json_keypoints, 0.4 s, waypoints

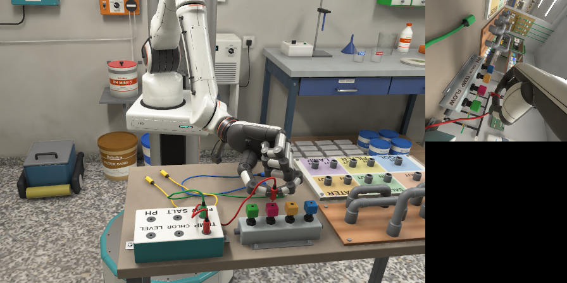R 699 373 120, 95 12 -29, -10 99 9, 0, tips 26 54 153, 26 81 156, 9 64 89, -15 61 80, -31 59 72. Base. Camera 1348 288 547, -90 -7 -43, -9 100 3
{"arm": {"points": [585.1, 359.1, 154.1, 700.1, 363.3, 118.8, 698.2, 383.1, 120.5], "thumb": [25.5, 54.0, 152.8], "index": [25.7, 81.4, 156.3], "middle": [9.4, 64.2, 88.7], "ring": [-14.7, 61.1, 79.6], "little": [-31.2, 59.2, 72.3]}, "base": [0.0, 0.0, 0.000]}

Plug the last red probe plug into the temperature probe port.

{"arm": {"points": [586.6, 358.8, 146.0, 701.6, 363.0, 110.4, 699.6, 383.3, 112.4], "thumb": [24.5, 57.1, 151.8], "index": [27.7, 73.4, 152.3], "middle": [9.4, 64.2, 87.7], "ring": [-14.7, 62.1, 77.6], "little": [-31.2, 60.2, 71.3]}}
